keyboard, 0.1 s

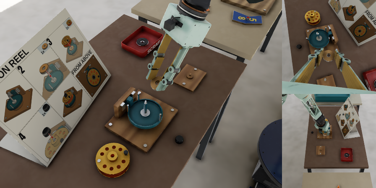R 62 653 623, -36 91 -23, -52 1 85, 48. Camera 760, 1 76 65, 100 -1 0

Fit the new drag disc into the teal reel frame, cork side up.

> a2 r7 s6 i1 e4 x10
